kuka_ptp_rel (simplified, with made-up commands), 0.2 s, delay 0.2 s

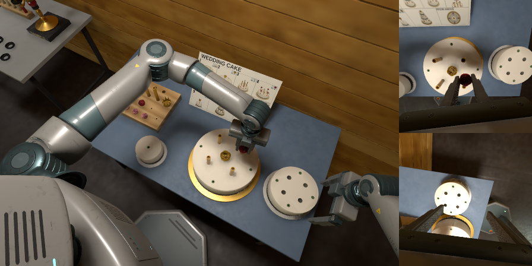R joints 108 54 -123 100 -75 67 -66, 592 -346 296, -4 14 -99, -97 -26 0, 128. L joints 89 11 -99 93 88 -81 105, 582 -34 265, 0 0 -100, 39 -92 0, 34. Torso joints 779. Base. Camera 231 -172 1116, 30 33 -90, 69 -72 -3

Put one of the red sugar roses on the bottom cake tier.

R: PTP_REL {A1 0.03, A2 -0.05, A3 0.00, A4 0.05, A5 -0.02, A6 0.01, A7 0.10}
L: PTP_REL {A1 -2.58, A2 -2.08, A3 -1.68, A4 -3.63, A5 -1.58, A6 1.95, A7 -3.25}
L: GRIP(29.9)
